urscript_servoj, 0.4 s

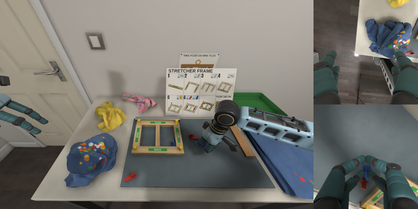R joints 68 78 -78 129 81 -86 -63, 364 -277 866, 0 0 -100, -42 91 0, 0, tips 19 -7 131, 19 6 130, -19 10 131, -19 -9 132. L joints 118 77 -91 107 -76 113 -58, 399 371 1083, 0 0 -100, 0 -100 0, 112, tips 19 66 131, 19 -66 131, -19 -66 131, -19 66 131. Torso joints 650. Base. Camera 135 -12 1358, 74 -11 -66, -14 -99 0
servoj([1.1926, 1.3527, -1.3536, 2.2597, 1.4067, -1.5025, -1.1011]) # right
rq_move(255) # right
set_thumb([0.019, -0.007, 0.131]) # right
set_index([0.019, 0.006, 0.130]) # right
set_middle([-0.019, 0.010, 0.131]) # right
set_ring([-0.019, -0.009, 0.132]) # right
servoj([2.0526, 1.3469, -1.5857, 1.8631, -1.3242, 1.9723, -1.0046]) # left
rq_move(0) # left
set_thumb([0.019, 0.066, 0.131]) # left
set_index([0.019, -0.066, 0.131]) # left
set_middle([-0.019, -0.066, 0.131]) # left
set_ring([-0.019, 0.066, 0.131]) # left
set_torso([0.650])
set_base([0.000, 0.000, 0.0000])

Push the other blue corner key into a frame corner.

servoj([1.2820, 0.9527, -1.3731, 2.0834, 1.4041, -1.6196, -0.7005]) # right
set_thumb([0.019, -0.005, 0.130]) # right
set_index([0.019, 0.003, 0.129]) # right
set_middle([-0.019, 0.004, 0.129]) # right
set_ring([-0.019, -0.002, 0.129]) # right
servoj([2.0534, 1.3474, -1.5850, 1.8634, -1.3234, 1.9734, -1.0044]) # left
